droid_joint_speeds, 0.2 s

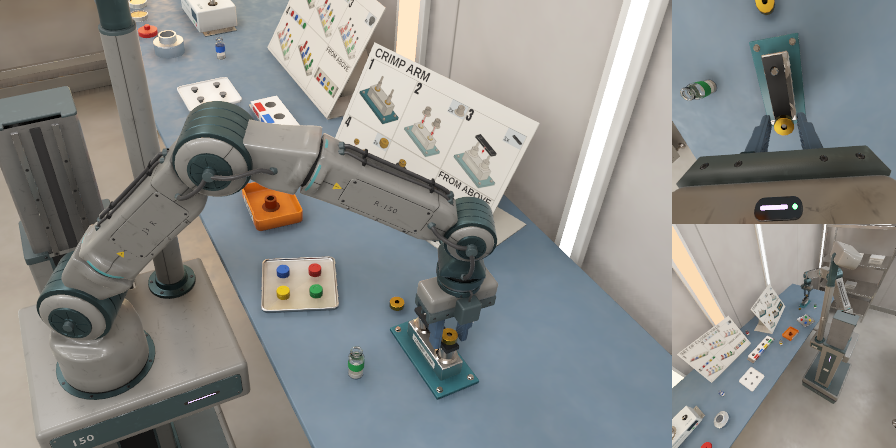R joints -60 34 2 82 -1 65 66, 334 504 88, -1 -1 -100, 6 100 -1, 36. Torso joints 445. Base. Camera 903 47 929, -69 32 -65, 41 91 0

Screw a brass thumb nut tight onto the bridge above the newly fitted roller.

[0.33, 0.05, 0.50, -0.04, -0.31, 0.05, -2.04, 0.67, 0.000, 0.000, 0.000, 0.00]
